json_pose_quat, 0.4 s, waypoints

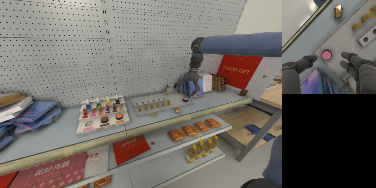R 684 -607 91, 3 4 -100, 72 69 5, 72, tips 0 -48 176, 15 46 178, -15 47 177. Base. Head -18 28. Camera 141 -37 451, 84 -27 -47, -31 -95 0
{"arm": {"position": [0.684, -0.607, 0.091], "rotation": [0.004, 0.393, 0.919, 0.026], "gripper": 0.072, "thumb": [0.000, -0.048, 0.176], "index": [0.015, 0.046, 0.178], "middle": [-0.015, 0.047, 0.177]}, "base": [0.000, 0.000, 0.000], "head": [-0.316, 0.487]}

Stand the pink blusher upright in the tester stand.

{"arm": {"position": [0.685, -0.624, 0.076], "rotation": [0.009, 0.417, 0.909, 0.018], "index": [0.015, 0.047, 0.178]}}
